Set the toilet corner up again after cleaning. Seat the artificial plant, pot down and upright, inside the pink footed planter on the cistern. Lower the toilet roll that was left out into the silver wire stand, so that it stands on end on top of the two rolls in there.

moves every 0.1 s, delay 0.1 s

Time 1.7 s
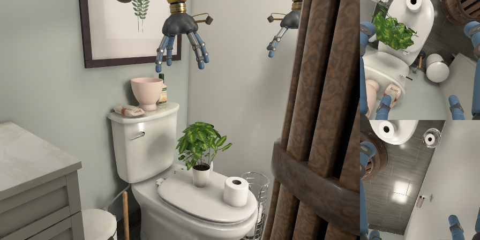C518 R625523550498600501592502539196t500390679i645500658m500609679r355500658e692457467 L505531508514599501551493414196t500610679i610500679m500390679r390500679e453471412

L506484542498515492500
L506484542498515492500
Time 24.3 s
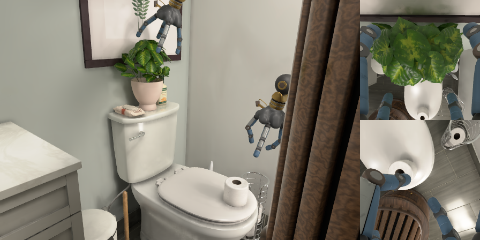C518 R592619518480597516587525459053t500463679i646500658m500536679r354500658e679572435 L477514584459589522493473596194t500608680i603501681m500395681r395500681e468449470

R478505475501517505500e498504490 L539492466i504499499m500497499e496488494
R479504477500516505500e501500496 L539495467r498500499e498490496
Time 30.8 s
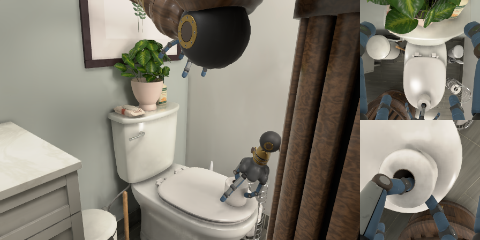C518 R574667502478593528558536427030t500476679i629500670m500525680r371500670e680603430 L505539559460589521493474596196t500609679i610500679m500391679r390500679e465468465

R506473511500504500500i491500505r509500505e494502501
R511474522500508500500i492500504r508500504e490504500
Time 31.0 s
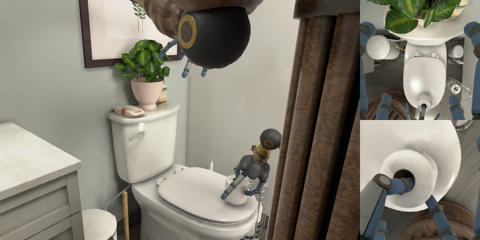C518 R575663503478593528557536426030t500476679i625500673m500525680r375500673e680603430 L505539559460589521493474596196t500609679i610500679m500391679r390500679e465468465

R517485535500513500500e492501508
R520495543500516500500i496500502r504500502e498495520
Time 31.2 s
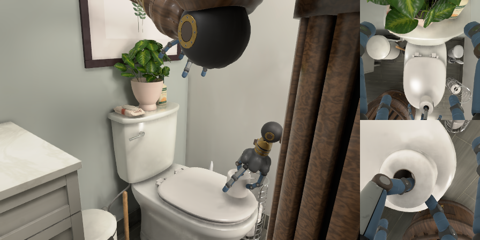C518 R577657507480593529553536423030t500476679i620500675m500525679r380500675e678603430 L505539559460589521493474596196t500609679i610500679m500391679r390500679e465468465

R522500547501516500500e504488530
R522501547501516500500e506484533
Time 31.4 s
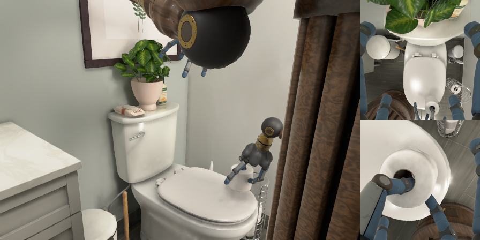C518 R582656516483594531544535417030t500476679i617500676m500525679r383500676e678602434 L505539559460589521493474596196t500609679i610500679m500391679r390500679e465469465

R522500546501517500500e504484532
R522499546501517500500e502484531
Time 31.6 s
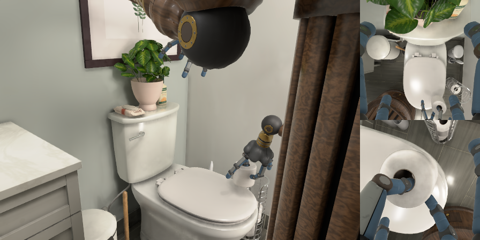C518 R588657527487594532533535412030t500476679i616500677m500525679r384500677e680599441 L505539559460589521493474596196t500609679i610500679m500391679r390500679e465469465

R522500546501516500500e501483531
R522500547502516500500e496486528
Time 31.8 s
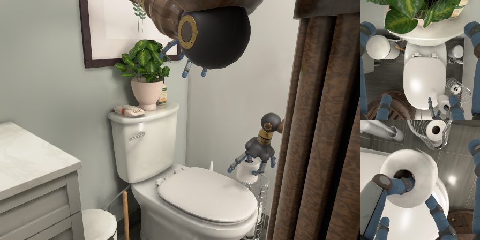C518 R593657537492594534522535409030t500476679i616500677m500525679r384500677e681596448 L505539559460589521493474596196t500609679i610500679m500391679r390500679e465468465

R521500546501516500500e497481531
R522501546501516500500e495481531
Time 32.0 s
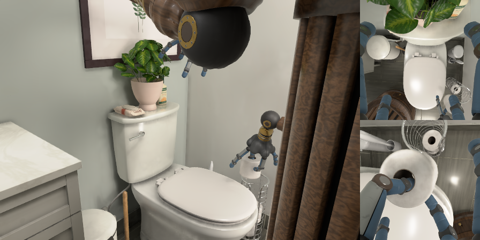C518 R599658547496594535510535407030t500476679i616500677m500525679r384500677e680592454 L505539559460589521493474596196t500609679i610500679m500391679r390500679e465468465

R522502546502516500500e489487526
R519510540501515500500e487488524
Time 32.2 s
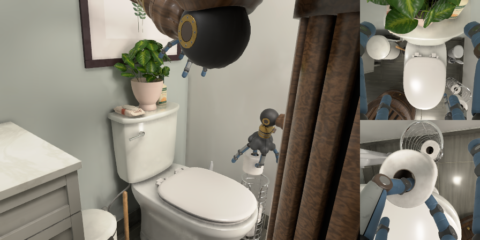C518 R604658557500594535499535406030t500476679i616500677m500525679r384500677e680588461 L505539559460589521493474596196t500609679i610500679m500391679r390500679e465468465

R515523531501512500500e488487523
R510530521502507500500e487494515
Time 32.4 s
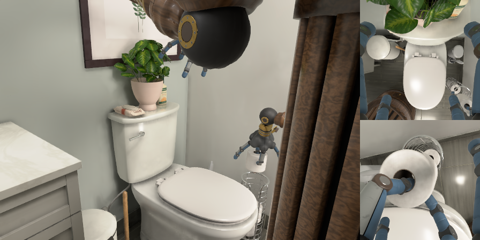C518 R609660566504594534488535407030t500476679i616500677m500525679r384500677e678585466 L505539559460589521493474596196t500609679i610500679m500391679r390500679e465468465

R505531509501503500500
R502526501
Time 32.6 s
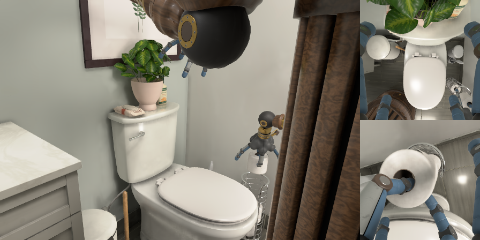C518 R612667572507594534482535408030t500476679i616500677m500525679r384500677e675583470 L505539559460589521493474596196t500609679i610500679m500391679r390500679e465468465

R500519497
R499510497
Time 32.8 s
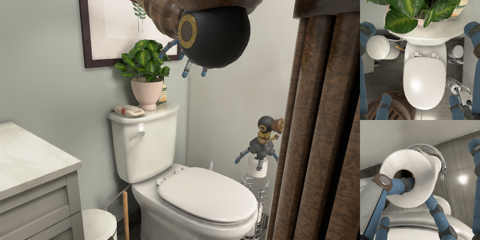C518 R612673572507594534481535408030t500476679i616500677m500525679r384500677e673584470 L505539559460589521493474596196t500609679i610500679m500391679r390500679e465468465

R500503499501500499500
R500500499
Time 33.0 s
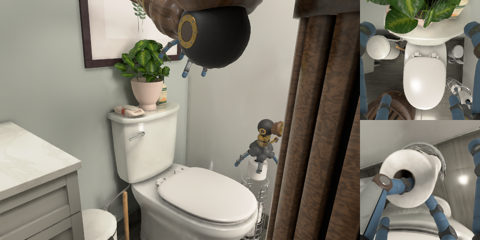C518 R612676572507594534481535408030t500476679i616500677m500525679r384500677e673585469 L505539559460589521493474596196t500609679i610500679m500391679r390500679e465468465

hold
hold
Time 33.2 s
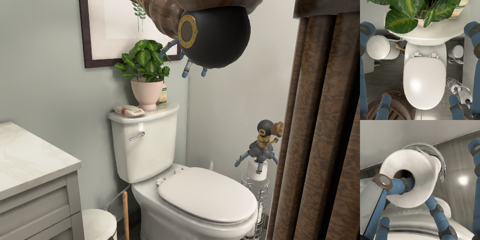C518 R612676572507593535481535408030t500476679i616500677m500525679r384500677e672585470 L505539559460589521493474596196t500609679i610500679m500391679r390500679e465468465

hold
hold
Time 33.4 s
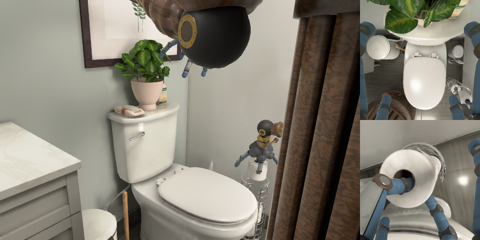C518 R612676572507593535481536408030t500476679i616500677m500525679r384500677e672585469 L505539559460589521493474596196t500609679i610500679m500391679r390500679e465468465

hold
R499497499
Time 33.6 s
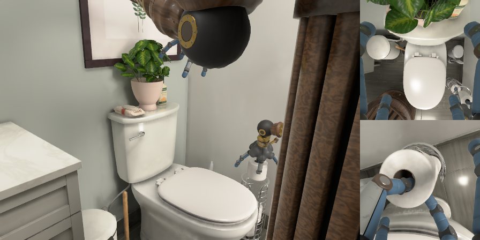C518 R612676572507593535481536408030t500476679i616500677m500525679r384500677e672585469 L505539559460589521493474596196t500609679i610500679m500391679r390500679e465468465

hold
R500498500
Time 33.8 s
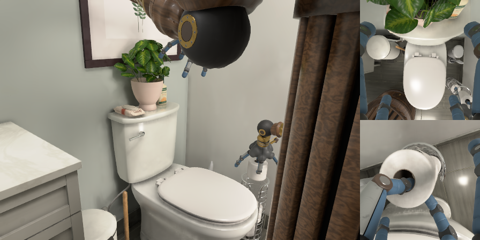C518 R612676572507593535481536408030t500476679i616500677m500525679r384500677e672585469 L505539559460589521493474596196t500609679i610500679m500391679r390500679e465468465

hold
R500499499
